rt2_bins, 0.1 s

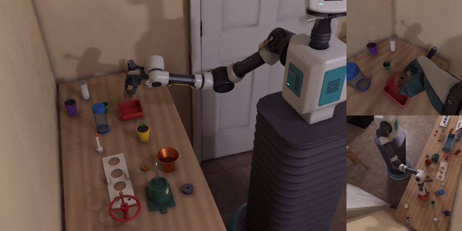R 581 -545 976, 46 7 -89, 15 -99 0, 26, tips 15 18 124, 15 74 126, 6 45 63, -10 42 56, -22 42 51. Base. Camera 872 976 2097, -24 -73 -64, -93 35 -5

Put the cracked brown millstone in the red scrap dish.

0 128 127 117 129 128 127 226 128 128 128 128 128 128 128 128 128 128 128 128 128 128 128 128 128 128
